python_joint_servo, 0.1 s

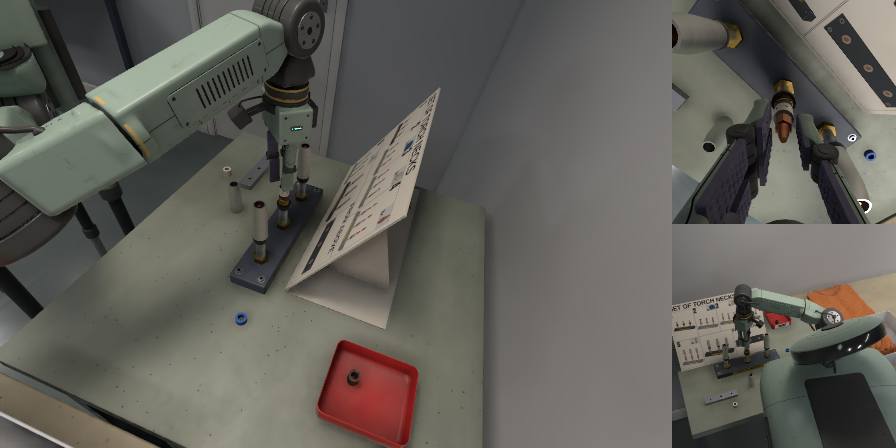R joints 29 104 -69 104 -70 106 -155, 630 196 153, 0 0 -100, 83 -55 0, 21. Torso joints 618. Base. Camera 899 -192 526, -26 65 -71, 86 49 14
arm.servo_j([0.503, 1.822, -1.201, 1.823, -1.222, 1.851, -2.712])
arm.gripper.move(0.021)
torso.move(0.618)
base.move(0.000, 0.000, 0.000)

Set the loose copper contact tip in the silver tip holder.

arm.servo_j([0.517, 1.858, -1.227, 1.825, -1.195, 1.814, -2.436])
